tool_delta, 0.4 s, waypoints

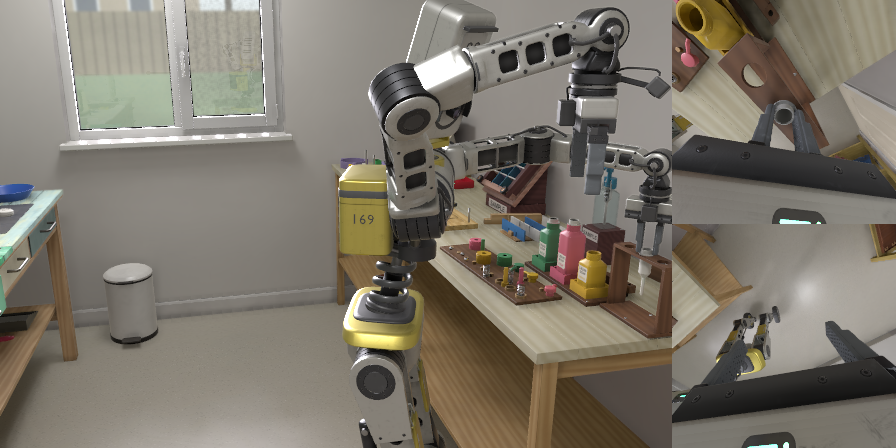R 368 204 920, 0 100 0, -18 0 -98, 110. L 744 495 1436, 0 100 0, 79 0 -61, 25. Base. Camera 1534, 0 28 96, 100 1 0

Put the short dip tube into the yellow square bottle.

R500500500 L500500468500500500496 B500500500
